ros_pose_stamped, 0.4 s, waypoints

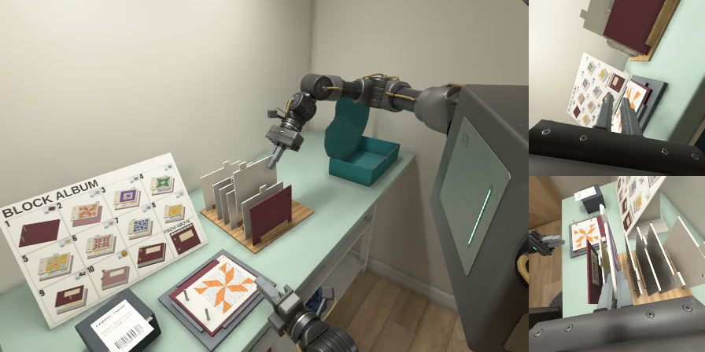R 557 -303 202, 34 63 -70, 88 -47 0, 4. L 476 33 66, 84 -54 -1, -10 -14 -99, 14. Base. Camera 299 459 620, 30 -82 -50, -95 -32 -5
right_pose: {position: {x: 0.5565, y: -0.3027, z: 0.2024}, orientation: {x: -0.792, y: -0.474, z: -0.332, w: 0.197}}
right_gripper: {position: 0.0037}
left_pose: {position: {x: 0.4761, y: 0.0333, z: 0.0658}, orientation: {x: -0.392, y: 0.590, z: -0.645, w: 0.284}}
left_gripper: {position: 0.0143}
base: {forward: 0.0000, left: 0.0000, turn_left: 0.000}

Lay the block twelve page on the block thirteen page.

right_pose: {position: {x: 0.5446, y: -0.2928, z: 0.2932}, orientation: {x: -0.769, y: -0.485, z: -0.346, w: 0.229}}
right_gripper: {position: 0.0000}
left_pose: {position: {x: 0.4753, y: 0.0281, z: 0.1129}, orientation: {x: -0.394, y: 0.579, z: -0.690, w: 0.183}}
